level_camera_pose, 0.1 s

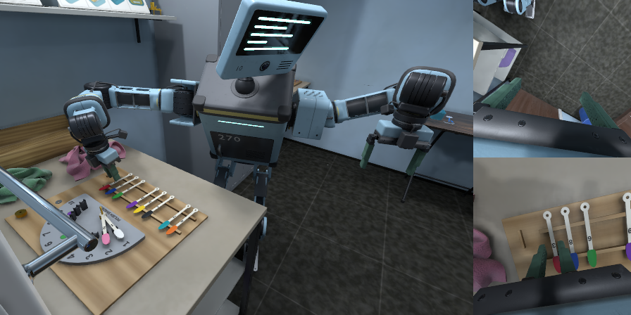R -398 501 691, 11 98 18, 85 0 -53, 22. L 431 317 547, 0 100 0, 98 0 -17, 110. Base. Camera 548, 3 50 87, 100 -7 0
R400625423511598518585500447022 L608579387500600500598500483110 B500500500

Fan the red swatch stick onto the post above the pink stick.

R401627423511598518585500447022
